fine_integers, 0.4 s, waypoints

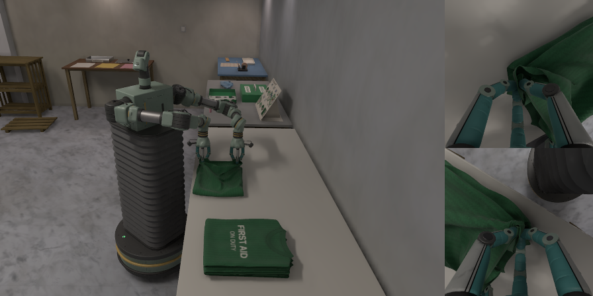R 319 164 52, 12 -13 -98, -63 76 -18, 3, tips 0 -9 146, 5 8 145, -6 7 145. L 477 297 51, 12 -14 -98, 63 -75 18, 3, tips 0 9 146, 6 -8 145, -6 -7 145. Base. Camera 1497 -1073 983, -57 69 -44, 76 65 2
31882,16393,5164,-10436,28834,-2575,268,0,-913,14625,535,780,14491,-584,742,14500,47718,29719,5143,27895,10209,933,277,0,902,14598,580,-810,14515,-597,-695,14482,0,0,0

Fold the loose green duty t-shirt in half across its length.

30986,17186,4218,-10431,28825,-2556,0,0,515,13806,29,14,14110,-122,19,14084,46844,30551,4216,27906,10205,941,0,0,-580,13716,36,-59,14126,-39,-73,14109,-5,-11,-3
